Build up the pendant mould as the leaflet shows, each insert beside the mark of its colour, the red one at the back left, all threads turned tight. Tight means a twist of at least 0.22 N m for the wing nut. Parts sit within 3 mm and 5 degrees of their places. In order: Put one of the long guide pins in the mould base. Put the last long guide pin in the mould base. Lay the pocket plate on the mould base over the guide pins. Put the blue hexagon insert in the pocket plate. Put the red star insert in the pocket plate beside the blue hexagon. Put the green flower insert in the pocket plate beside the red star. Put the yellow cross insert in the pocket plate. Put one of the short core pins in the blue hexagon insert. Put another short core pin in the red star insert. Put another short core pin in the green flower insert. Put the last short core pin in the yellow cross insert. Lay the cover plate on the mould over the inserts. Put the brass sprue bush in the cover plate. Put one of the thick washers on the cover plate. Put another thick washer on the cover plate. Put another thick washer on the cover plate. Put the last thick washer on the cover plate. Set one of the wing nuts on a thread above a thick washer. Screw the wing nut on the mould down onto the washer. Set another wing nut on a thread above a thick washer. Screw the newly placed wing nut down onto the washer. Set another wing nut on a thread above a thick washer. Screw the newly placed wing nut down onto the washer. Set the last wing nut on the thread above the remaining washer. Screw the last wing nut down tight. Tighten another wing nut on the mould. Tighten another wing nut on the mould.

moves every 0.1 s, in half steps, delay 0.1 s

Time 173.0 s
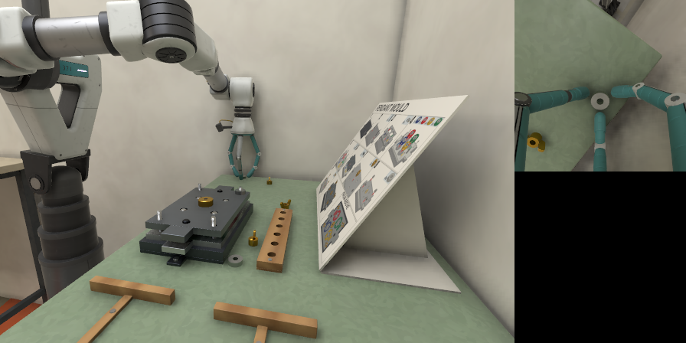C514 R489559469500600500514500599028t500480699i518510699m482510699e456466386

Rt500501500i499500500m501500500
Rt500516494i479488492m520488492
R499506502t500532486i460477479m539477479
Rt500537482i455474473m545474473
Rt500534484m544477474
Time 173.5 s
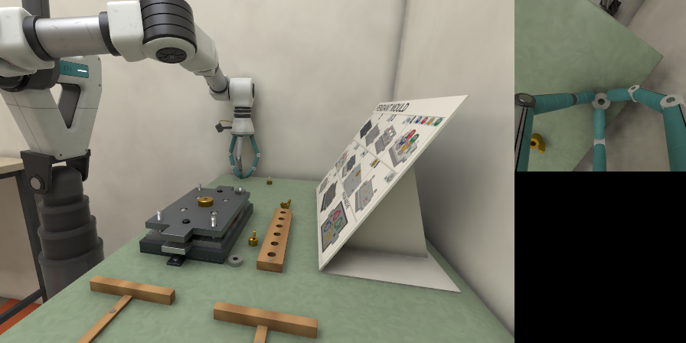C514 R489560469500600500514500599015t500487696i513509698m487506697e456466386

R499488502t500535484i453471471m546476472
R499460502t500535484i452469469m549476471
R497420493i453467469m550477470e494456487
R493384481t500527487i469458474m539492479e490434478
R483376455t500475513i532514518m476519515e486426442
